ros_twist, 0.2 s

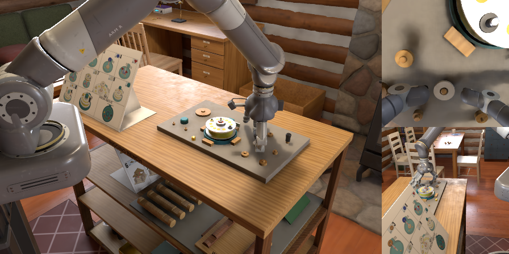R 682 43 34, 0 0 -100, 45 89 0, 40, tips 0 -33 158, 30 125 157, 0 31 160, -30 125 157. Base. Camera 159 -704 629, 31 80 -51, 93 -38 -2

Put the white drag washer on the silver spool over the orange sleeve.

twist: {linear: {x: 0.000, y: -0.001, z: -0.005}, angular: {x: 0.00, y: 0.00, z: 0.00}}
gripper: {position: 0.039}
thumb: {thumb_x: 0.000, thumb_y: 0.014, thumb_z: 0.000}
index: {index_x: 0.000, index_y: 0.000, index_z: 0.000}
middle: {middle_x: 0.000, middle_y: -0.010, middle_z: 0.000}
ring: {ring_x: 0.000, ring_y: 0.000, ring_z: 0.000}
cmd_vel: {linear: {x: 0.000, y: 0.000}, angular: {z: 0.00}}
